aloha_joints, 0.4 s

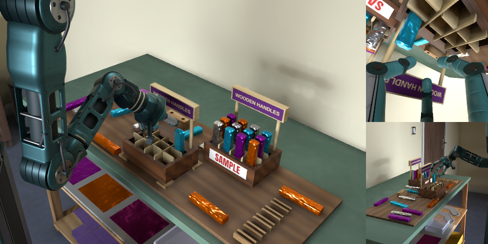R joints -51 -16 129 -41 -79 -71, 357 225 186, 45 54 -71, -71 70 8, 41, tips 0 -29 152, 24 14 152, -25 14 152. Torso joints 787. Base. Camera 141 -757 834, 23 81 -55, 97 -26 2
[-0.887, -0.276, 2.256, -0.720, -1.372, -1.239, 0.28, 0.000, -0.029, 0.152, 0.024, 0.014, 0.152, -0.025, 0.014, 0.152, 0.787, 0.000, 0.000, 0.000]

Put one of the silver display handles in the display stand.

[-0.950, -0.318, 2.225, -0.468, -1.382, -0.651, 0.28, 0.000, -0.030, 0.152, 0.025, 0.014, 0.152, -0.025, 0.015, 0.153, 0.787, 0.000, 0.000, 0.000]
